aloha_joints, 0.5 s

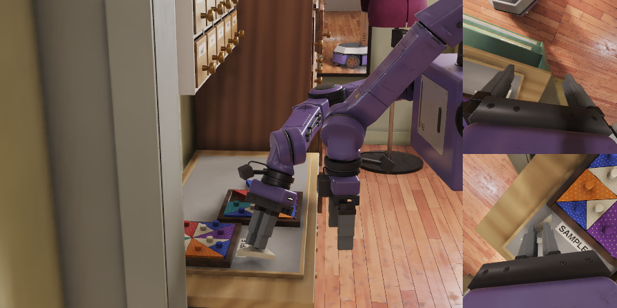R joints 81 -11 91 61 -93 -76 -127, 547 210 61, 34 31 -89, 69 -72 1, 15. L joints 168 17 -6 129 -13 -46 21, 390 310 124, 0 0 -100, 0 100 0, 94. Torso joints 710. Base. Camera 612 1492 666, -1 -95 -31, -100 2 -2
[2.930, 0.302, -0.110, 2.245, -0.222, -0.802, 0.372, 1.00, 1.405, -0.187, 1.583, 1.065, -1.615, -1.320, -2.219, 0.16, 0.710, 0.000, 0.000, 0.000]

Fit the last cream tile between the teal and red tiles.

[2.933, 0.301, -0.110, 2.245, -0.220, -0.806, 0.374, 1.00, 1.426, 0.181, 1.626, 1.454, -1.556, -1.374, -2.247, 0.13, 0.709, 0.000, 0.000, 0.000]
